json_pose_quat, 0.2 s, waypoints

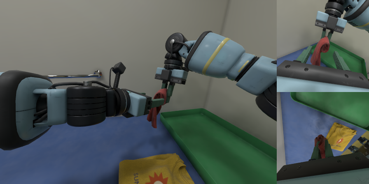R 625 -173 220, -10 20 -98, -81 -59 -4, 13. L 579 -101 245, 58 -79 -21, -81 -59 0, 71. Base. Head -8 18. Camera 266 -13 374, 94 -13 -31, -14 -99 0
{"right": {"position": [0.625, -0.173, 0.220], "rotation": [0.067, -0.887, 0.448, 0.088], "gripper": 0.013}, "left": {"position": [0.579, -0.101, 0.245], "rotation": [0.283, 0.695, -0.352, 0.560], "gripper": 0.071}, "base": [0.000, 0.000, 0.000], "head": [-0.140, 0.315]}

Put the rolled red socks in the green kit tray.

{"right": {"rotation": [0.067, -0.888, 0.447, 0.088], "gripper": 0.009}, "left": {"position": [0.583, -0.107, 0.242], "rotation": [0.283, 0.695, -0.351, 0.560]}}
